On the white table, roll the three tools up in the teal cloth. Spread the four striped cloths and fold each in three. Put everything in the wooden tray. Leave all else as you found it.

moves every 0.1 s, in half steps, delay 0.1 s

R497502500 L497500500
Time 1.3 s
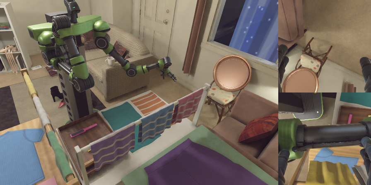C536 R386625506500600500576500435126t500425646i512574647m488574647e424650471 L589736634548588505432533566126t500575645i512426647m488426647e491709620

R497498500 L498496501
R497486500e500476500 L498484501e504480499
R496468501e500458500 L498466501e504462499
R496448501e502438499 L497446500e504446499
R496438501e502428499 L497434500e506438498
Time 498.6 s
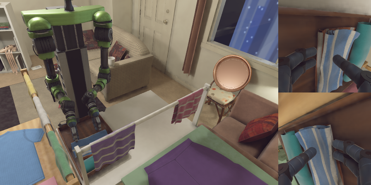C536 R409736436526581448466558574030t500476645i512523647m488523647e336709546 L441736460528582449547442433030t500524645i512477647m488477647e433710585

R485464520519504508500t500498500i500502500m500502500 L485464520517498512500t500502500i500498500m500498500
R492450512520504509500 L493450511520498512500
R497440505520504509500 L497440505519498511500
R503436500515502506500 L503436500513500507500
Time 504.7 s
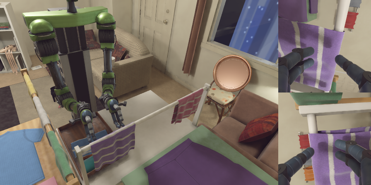C536 R456664383542515411491599512037t500472646i512526647m488526647e378705496 L487664406546515412509401488037t500528646i512473647m488474647e449698540

hold
hold
hold
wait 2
R498504501
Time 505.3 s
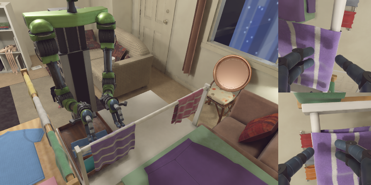C536 R456663382543514411491599511037t500472646i512526647m488526647e378705495 L487663406546514412509401489037t500528646i512473647m488474647e449698540

R498504501499502498500
hold
hold
hold
R498502501
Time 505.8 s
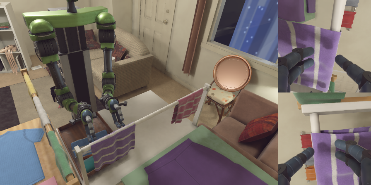C536 R456663382542514410492599511037t500472646i512526647m488526647e378705495 L487663406546514412509401489037t500528646i512473647m488474647e449698540

hold
R502500499 L502500499
R508500494 L508500494
R514498486 L514498486i500501500
R521496478 L524496479
R523496474t500501500i500499500 L526496474t500499500m500501500
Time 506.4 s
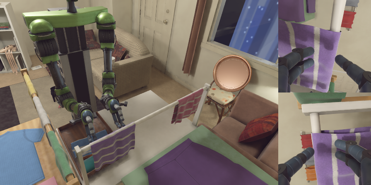C536 R457663381542514410492599511037t500472646i512526647m488526647e380704494 L489663405546514412509401489037t500528646i512473647m488474647e450696538

R523498474 L524496476
R519500479m500499500 L519500479i500501500
R513502484 L513500484
R510504490t500501500i500499500 L510504490t500499500i500501500m500501500
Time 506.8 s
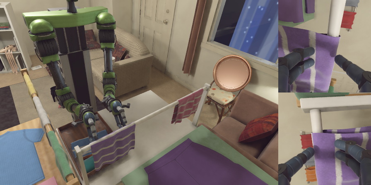C536 R461662377542514410492599511036t500473646i512526647m488526647e383702490 L493662401546514412509401489036t500527645i512474647m488474647e452694535

R508506491m500499500 L508504491
R508502491t500502500i500498500m500498500 L507502492t500498500i500502500m500502500
R508500491t500505499i500496499m500496499 L507498492t500495499i500505499m500504499
R507496492t500501500i500499500m500499500 L508496494t500499500i500502500m500501500
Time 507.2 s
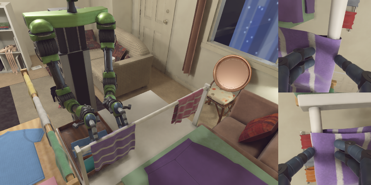C536 R462662375542513410492599511033t500474645i512524647m488525647e384701489 L494662399546514412508401489033t500525645i512475647m488476647e452693533

R508496491t500504499i500497499m500497499 L509494493t500496499i500504499m500503499
R508496491t500507498i500495499m500495499 L510494490t500493498i500505499m500505499
R508496491t500509498i500494499m500494499 L510494490t500491497i500506498m500506498
R508496491i500495499 L508496491m500505499
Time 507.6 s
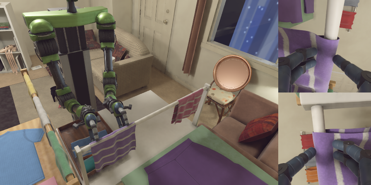C536 R463661374542513410492599511027t500477645i512521646m488521646e385700488 L495661398546514412508401489026t500522645i512480646m488479646e453692532

R508500491t500507498i500496499m500496499 L507500492t500494499i500503499m500504499
R507502492i500497499m500496499 L506502495i500503500
Rt500506499
Rt500505499 L506504495
